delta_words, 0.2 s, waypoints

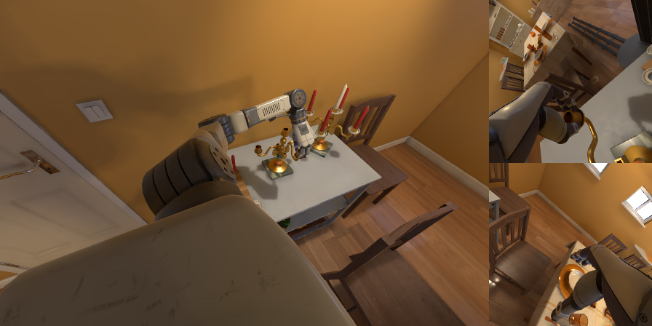R 546 285 -236, 1 100 2, 90 -2 43, 96, tips 15 -12 123, 21 106 124, 4 106 125, -13 107 122, -28 104 102. L 236 549 520, 15 98 9, -34 -4 94, 19, tips 15 -29 124, 25 -60 125, 7 -65 125, -10 -43 56, -22 -42 51. Base. Head 66 50. Camera 1601, 0 77 64, 100 0 0

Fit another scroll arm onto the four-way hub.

R near 1 L left 1 down 6 away 1 ccw 2 tipright 2 close 15t505463483i496516493m498520491r500500500l500500500 B500500500 E500500
